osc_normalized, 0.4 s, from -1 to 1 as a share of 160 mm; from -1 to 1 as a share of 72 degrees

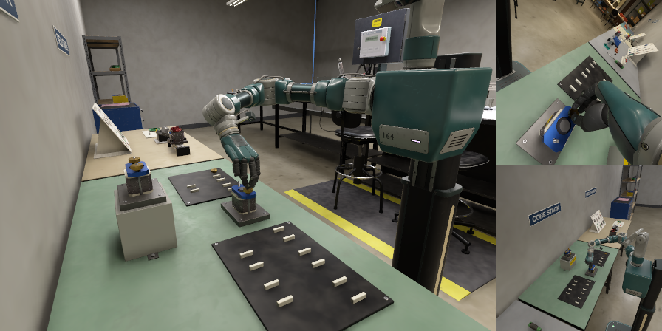R 451 -196 103, -1 -1 -100, -18 98 0, 7, tips 15 36 124, 24 58 126, 6 57 125, -10 40 66, -21 39 59. Base. Camera 780 460 390, -43 -85 -31, -89 46 -3

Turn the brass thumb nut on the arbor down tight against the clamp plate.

[0.014, 0.007, 0.007, 0.004, 0.002, 0.677, 0.86, 0.000, 0.000, 0.000, 0.000, 0.000, 0.000, 0.000, 0.000, 0.000, 0.000, 0.000, 0.000, 0.000, 0.000, 0.000, 0.000, 0.000, 0.000]
